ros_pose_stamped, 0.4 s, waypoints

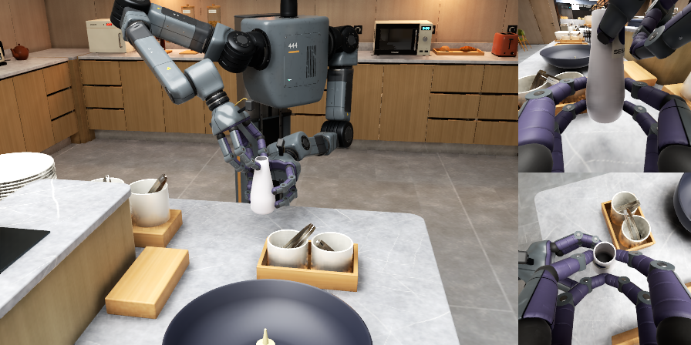R 460 -431 219, 48 26 -84, 48 -88 0, 28, tips 22 -24 175, 22 24 175, -22 8 170, -22 -8 170. L 475 -410 132, 52 -83 -23, -85 -53 1, 52, tips 22 37 175, 22 -35 175, -22 -38 175, -22 39 175. Camera 1478 -1106 666, -77 52 -36, 57 82 -2
right_pose: {position: {x: 0.4601, y: -0.4312, z: 0.2191}, orientation: {x: -0.929, y: -0.238, z: -0.273, w: 0.070}}
right_gripper: {position: 0.0283}
right_thumb: {thumb_x: 0.0220, thumb_y: -0.0236, thumb_z: 0.1754}
right_index: {index_x: 0.0221, index_y: 0.0239, index_z: 0.1750}
right_middle: {middle_x: -0.0221, middle_y: 0.0079, middle_z: 0.1703}
right_ring: {ring_x: -0.0221, ring_y: -0.0076, ring_z: 0.1699}
left_pose: {position: {x: 0.4748, y: -0.4098, z: 0.1323}, orientation: {x: 0.686, y: -0.377, z: 0.543, w: 0.302}}
left_gripper: {position: 0.0524}
left_thumb: {thumb_x: 0.0223, thumb_y: 0.0369, thumb_z: 0.1747}
left_index: {index_x: 0.0221, index_y: -0.0347, index_z: 0.1749}
left_middle: {middle_x: -0.0221, middle_y: -0.0384, middle_z: 0.1751}
left_ring: {ring_x: -0.0221, ring_y: 0.0394, ring_z: 0.1751}

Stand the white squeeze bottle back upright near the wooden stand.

right_pose: {position: {x: 0.4611, y: -0.4336, z: 0.2196}, orientation: {x: -0.929, y: -0.240, z: -0.275, w: 0.068}}
right_gripper: {position: 0.0136}
right_thumb: {thumb_x: 0.0220, thumb_y: -0.0081, thumb_z: 0.1700}
right_index: {index_x: 0.0221, index_y: 0.0019, index_z: 0.1669}
right_middle: {middle_x: -0.0221, middle_y: 0.0026, middle_z: 0.1680}
right_ring: {ring_x: -0.0221, ring_y: -0.0026, ring_z: 0.1678}
left_pose: {position: {x: 0.4725, y: -0.4055, z: 0.1331}, orientation: {x: 0.687, y: -0.375, z: 0.543, w: 0.306}}
left_gripper: {position: 0.0730}
left_thumb: {thumb_x: 0.0223, thumb_y: 0.0507, thumb_z: 0.1758}
left_index: {index_x: 0.0221, index_y: -0.0512, index_z: 0.1760}
left_middle: {middle_x: -0.0221, middle_y: -0.0521, middle_z: 0.1761}
left_ring: {ring_x: -0.0221, ring_y: 0.0530, ring_z: 0.1761}
